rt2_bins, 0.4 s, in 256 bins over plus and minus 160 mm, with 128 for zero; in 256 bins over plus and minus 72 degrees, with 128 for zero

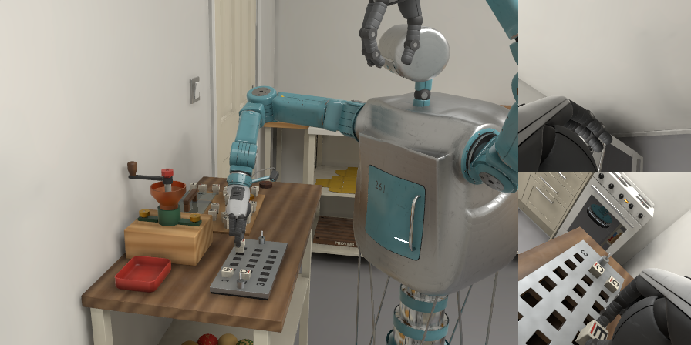R 460 -199 906, 0 0 -100, 64 77 0, 7, tips 15 31 124, 16 61 125, 7 45 62. L 451 300 1406, 0 0 -100, -100 0 0, 45, tips 15 -17 124, 21 -77 125, 4 -77 125. Base. Camera 985 899 1471, -45 -84 -30, -89 47 1

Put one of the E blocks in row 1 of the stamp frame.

0 128 128 126 127 129 126 255 128 128 128 128 128 128 128 128 128 128 128 128 128 128 128 136 128 128 128 128 128 128 128 128 128 128 128 128
